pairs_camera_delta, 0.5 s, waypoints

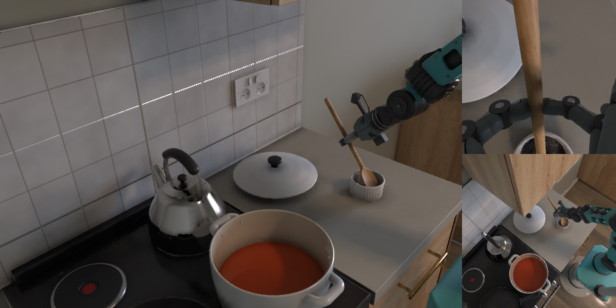R 317 -37 1144, -40 36 84, 76 -39 52, 5, tips 0 -12 107, 19 73 119, 0 7 109, -19 65 122. Camera 693, -5 -86 -50

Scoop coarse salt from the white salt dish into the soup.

position x=-16 y=+21 z=+38 rotation rx=-14.6 ry=+7.2 rz=-10.6 grip=-5 thumb thumb_x=+0 thumb_y=+15 thumb_z=-10 index index_x=+0 index_y=+2 index_z=-1 middle middle_x=+0 middle_y=-25 middle_z=-21 ring ring_x=+0 ring_y=+0 ring_z=+0
